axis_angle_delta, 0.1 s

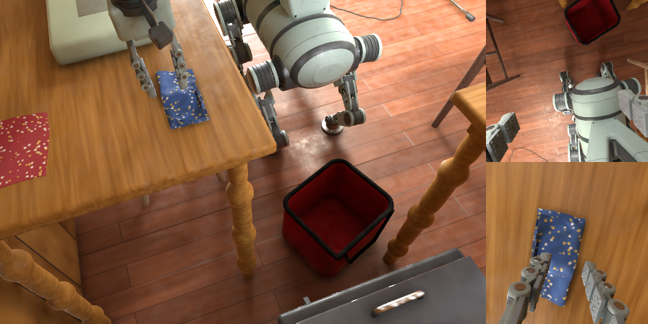R 546 -498 819, 1 4 -100, -3 -100 -4, 42. L 403 108 933, 0 0 -100, 0 -100 0, 116. Camera 1061 -516 1276, -55 16 -82, 33 94 -4

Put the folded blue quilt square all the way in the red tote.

right position: -0.9 -0.6 -2.2; rotation: 0.95 0.24 0.21 1.3; gripper: 3.8
left position: 0.0 0.0 0.0
